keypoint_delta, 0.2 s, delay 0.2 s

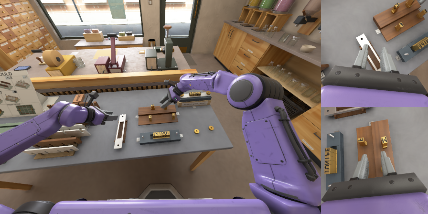R 14 510 472, -65 75 -10, -14 1 99, 33. L -256 461 342, 36 77 53, 83 0 -56, 33. Base. Camera 1458, 0 75 66, 100 0 0

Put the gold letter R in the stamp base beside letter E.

R509508526500500502500499502 L500500500 B500500500
